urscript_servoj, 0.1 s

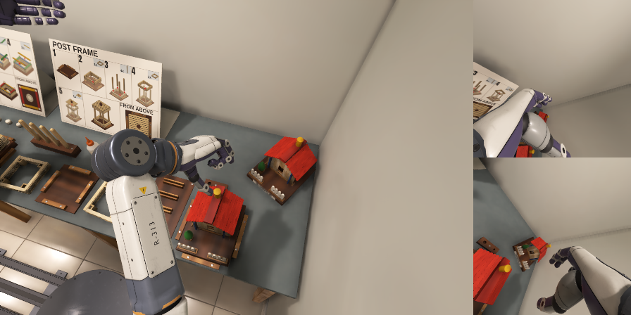R joints 39 51 -29 122 22 -98 18, 548 -356 287, 12 -51 -85, 99 10 8, 70, tips 15 4 125, 24 89 125, 6 90 125, -9 40 66, -21 39 59. L joints 51 25 -20 123 52 -71 119, 547 37 542, 18 -98 1, -93 -17 33, 96, tips 15 12 123, 21 -106 124, 4 -106 125, -13 -107 122, -28 -104 102. Torso joints 770. Base. Camera 328 -521 766, 49 26 -83, 51 -86 3
servoj([0.6724, 0.8911, -0.5073, 2.1237, 0.3777, -1.7045, 0.3117]) # right
rq_move(68) # right
set_thumb([0.015, 0.004, 0.125]) # right
set_index([0.024, 0.089, 0.125]) # right
set_middle([0.006, 0.090, 0.125]) # right
set_ring([-0.009, 0.040, 0.066]) # right
set_little([-0.021, 0.039, 0.059]) # right
servoj([0.8984, 0.4375, -0.3504, 2.1437, 0.9098, -1.2455, 2.0778]) # left
rq_move(0) # left
set_thumb([0.015, 0.012, 0.123]) # left
set_index([0.021, -0.106, 0.124]) # left
set_middle([0.004, -0.106, 0.125]) # left
set_ring([-0.013, -0.107, 0.122]) # left
set_little([-0.028, -0.104, 0.102]) # left
set_torso([0.770])
set_base([0.000, 0.000, 0.0000])

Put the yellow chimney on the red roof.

halt
